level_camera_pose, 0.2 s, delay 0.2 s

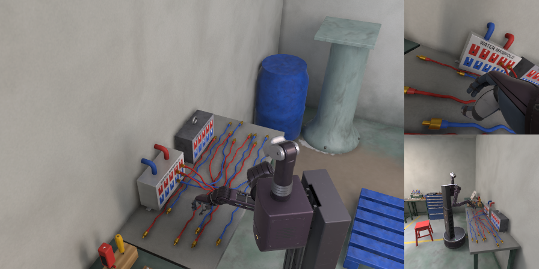R -59 1424 1215, -27 95 -12, -66 -10 74, 26, tips 13 20 104, 19 59 105, 5 59 105, -8 34 55, -18 33 50. Base. Camera 1508, -2 62 78, 100 3 0
R485856554473595488434490574026t500500500i500500500m500500500r500500500l500500500 B500500500

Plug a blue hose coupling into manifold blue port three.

R487863545480596479414493550026
